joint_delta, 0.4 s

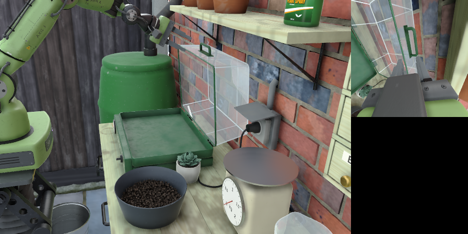R joints -7 34 30 84 35 -1 -90, 631 154 426, 89 1 -46, 46 1 89, 35. Torso joints 338. Camera 285 -980 619, 25 89 -38, 96 -26 1

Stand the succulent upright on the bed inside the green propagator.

R635478492562379646452537
